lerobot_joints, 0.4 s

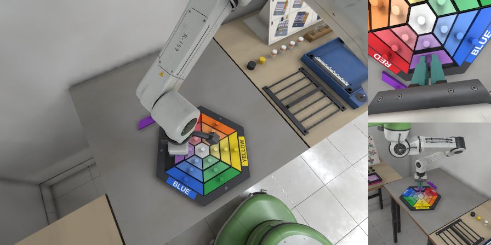R joints 37 91 -133 120 -114 53 -134, 608 49 55, 0 0 -100, -70 71 0, 12. Torso joints 529. Base. Head -45 66. Camera 484 153 607, 29 -29 -91, -71 -71 0
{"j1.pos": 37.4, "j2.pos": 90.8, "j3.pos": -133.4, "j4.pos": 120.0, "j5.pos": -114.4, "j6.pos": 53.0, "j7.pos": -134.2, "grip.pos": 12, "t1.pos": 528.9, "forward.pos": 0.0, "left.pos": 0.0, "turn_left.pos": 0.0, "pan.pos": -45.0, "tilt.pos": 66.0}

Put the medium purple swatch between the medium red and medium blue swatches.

{"j1.pos": 36.7, "j2.pos": 88.9, "j3.pos": -134.6, "j4.pos": 117.9, "j5.pos": -115.8, "j6.pos": 52.3, "j7.pos": -134.2, "grip.pos": 0, "t1.pos": 529.0, "forward.pos": 0.2, "left.pos": -0.1, "turn_left.pos": 0.0, "pan.pos": -45.0, "tilt.pos": 65.9}
